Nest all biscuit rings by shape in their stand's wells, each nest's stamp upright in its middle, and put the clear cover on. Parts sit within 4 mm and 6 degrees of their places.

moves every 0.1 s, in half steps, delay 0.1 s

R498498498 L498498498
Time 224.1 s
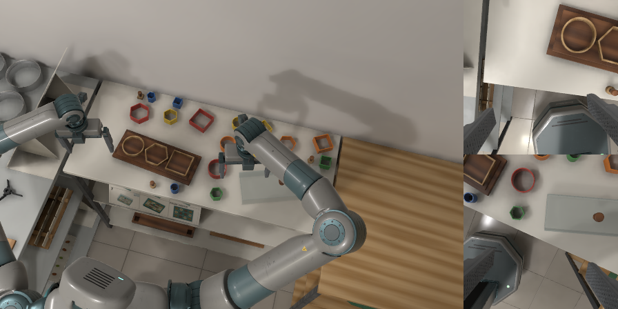C564 R522830391500600500600500505128e572751322 L393855420500600500600500505128e322798374

B503498498
B512493493
L502500500 B523486487
R505504505 B533480482
B541475477
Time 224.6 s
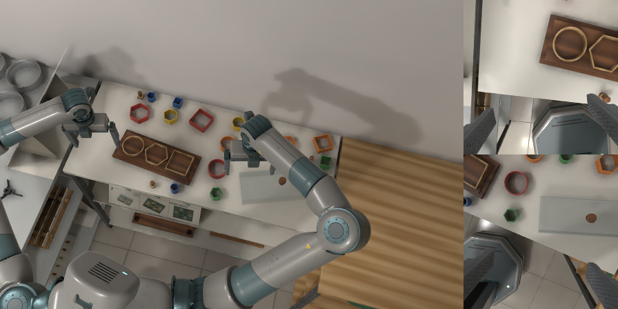C564 R531830396500600500600500502128e578750327 L403855430500600500600500502128e331799388

B547471474
B549469472
B547470473
B543473475
B538477478
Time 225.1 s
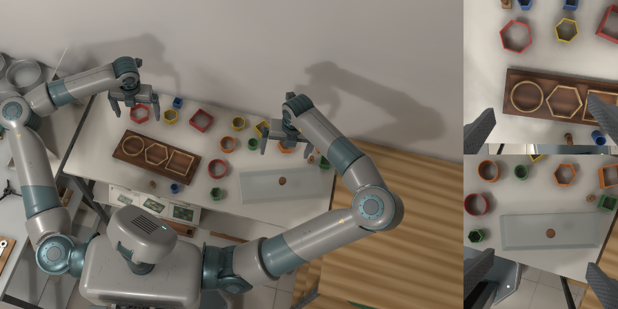C564 R560831413500600500600500492128e599751338 L436855459500600500600500492128e359798424

B530482482
B519488488
B508495495
hold
hold
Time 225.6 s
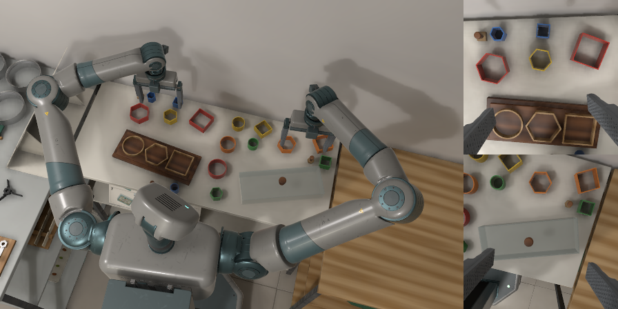C564 R570830417500600500599500488128e607750341 L448855468500600500599500488128e369798436

hold
hold
hold
hold
hold
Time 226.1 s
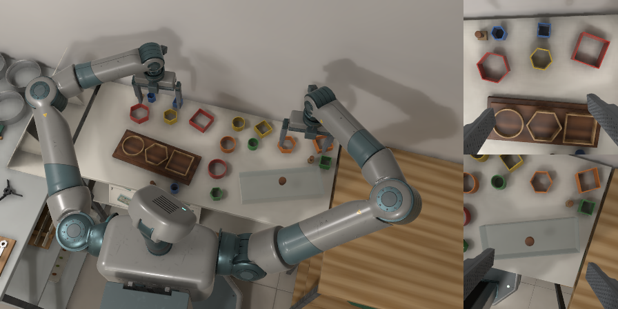C564 R570831418500600500599500488128e606751341 L448855469500600500599500488128e370798436

hold
hold
hold
hold
R507516483 L486516516500502500460
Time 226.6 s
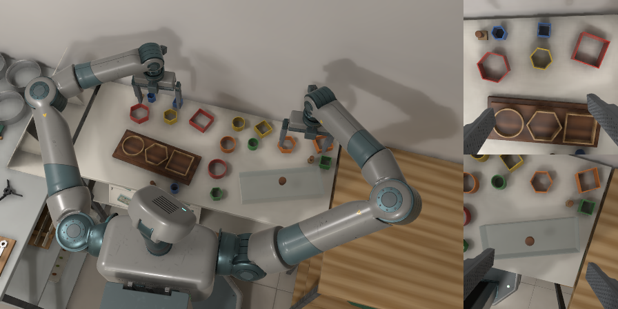C564 R570830417500600500599500488128e606751341 L448855468500600500599500488128e370798436

R515536465 L471534535502504500460
R526562447 L454558558502508500460
R535576436 L444572571504510499460
R539586427 L436582581504510499460
R539590425 L434586585504510499472
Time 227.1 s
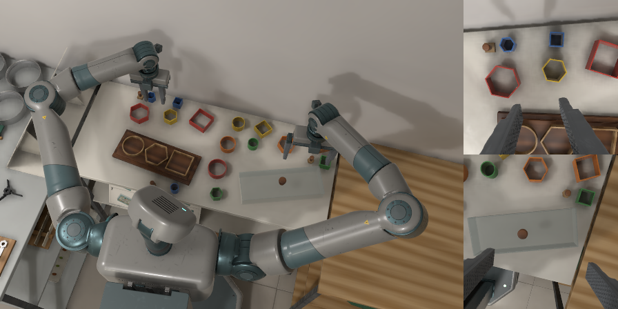C564 R577845405500600500599500488128e615761332 L437869482500600501598500482027e366806436

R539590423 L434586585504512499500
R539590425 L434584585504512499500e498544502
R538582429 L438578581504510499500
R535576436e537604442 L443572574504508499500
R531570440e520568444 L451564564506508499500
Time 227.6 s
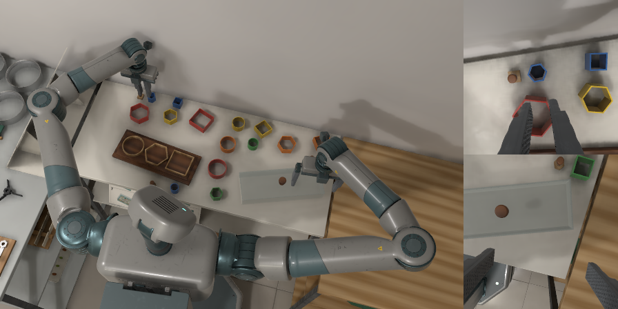C564 R584862392499600500599501488128e627785318 L426885498501600502597499475024e365816436

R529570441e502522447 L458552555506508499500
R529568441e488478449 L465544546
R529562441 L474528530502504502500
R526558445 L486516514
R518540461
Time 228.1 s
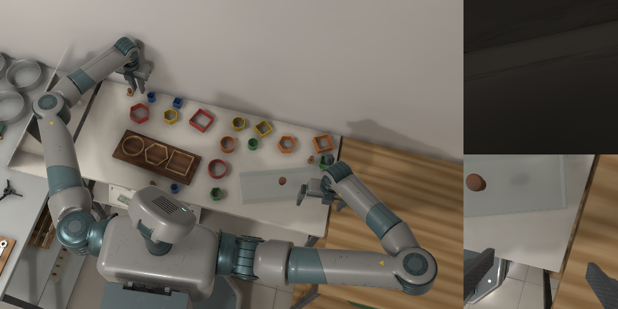C564 R591877380500600500599500488128e625784306 L419894507501600503596500471024e367821437

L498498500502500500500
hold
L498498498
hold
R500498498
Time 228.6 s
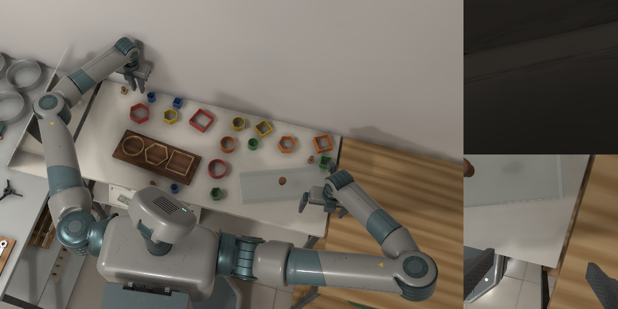C564 R592880378500600500599500488128e625782305 L419894508501600504596500471024e367821437

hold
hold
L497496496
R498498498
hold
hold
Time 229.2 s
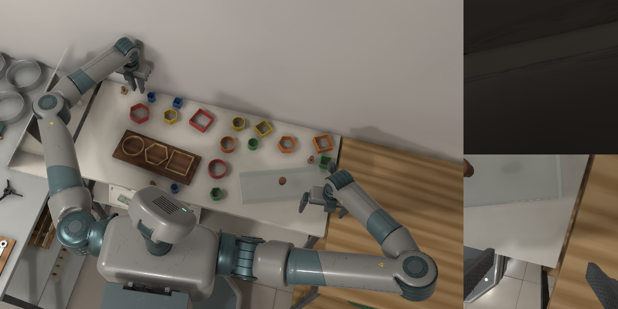C564 R592880378500600500599500488128e625783305 L419894507501600504596500471024e367821436

L480498503502500500506
L459498510
L434500518504500497500
L421502523506500497500
L422504522e472502488
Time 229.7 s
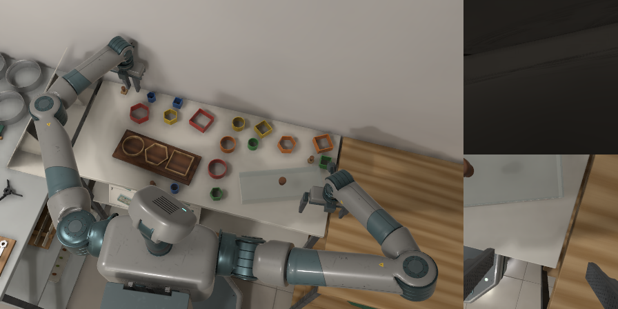C564 R592880378500600500599500488128e625783305 L408894511502600506596500471030e362822434

L436506518504500499500
L459504510
hold
L492500499
hold
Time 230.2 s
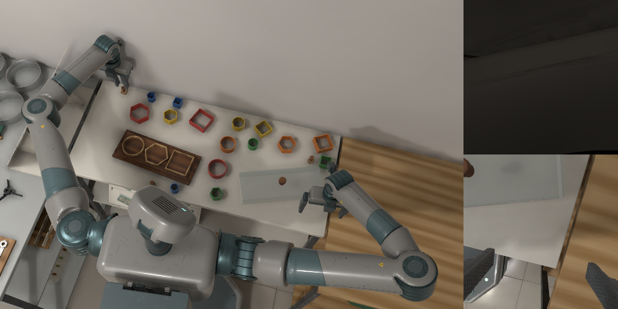C564 R592880378500600500599500488128e625783305 L402895513502600508596500471030e359822433

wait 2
L498506498
L500514498
L500528498
L500536498
L498532498
